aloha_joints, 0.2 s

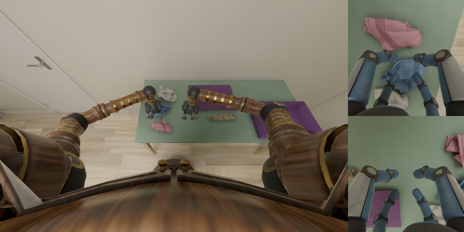R joints 46 59 -109 105 55 -82 22, 563 -126 929, 0 0 -100, 71 70 0, 55, tips 0 -38 179, 38 0 179, 0 37 179, -38 0 179. L joints 52 53 -105 105 51 -87 14, 569 154 929, -1 0 -100, -70 71 1, 56, tips 0 38 179, 38 0 179, 0 -38 179, -38 0 179. Torso joints 561. Base. Head 0 62. Camera 102 0 1786, 46 0 -89, 0 -100 0
[0.901, 0.927, -1.838, 1.828, 0.887, -1.521, 0.246, 0.29, 0.000, 0.038, 0.179, 0.038, 0.000, 0.179, 0.000, -0.038, 0.179, -0.038, 0.000, 0.179, 0.806, 1.024, -1.905, 1.831, 0.952, -1.434, 0.384, 0.28, 0.000, -0.038, 0.179, 0.038, 0.000, 0.179, 0.000, 0.037, 0.179, -0.038, 0.000, 0.179, 0.561, 0.000, 0.000, 0.000, 0.000, 1.083]

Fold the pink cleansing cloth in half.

[0.881, 0.936, -1.848, 1.820, 0.894, -1.507, 0.187, 0.31, 0.000, 0.040, 0.179, 0.040, 0.000, 0.179, 0.000, -0.040, 0.179, -0.041, 0.000, 0.179, 0.807, 1.024, -1.905, 1.831, 0.952, -1.434, 0.384, 0.28, 0.000, -0.037, 0.179, 0.037, 0.000, 0.179, 0.000, 0.037, 0.179, -0.038, 0.000, 0.179, 0.561, 0.000, 0.000, 0.000, 0.002, 1.083]
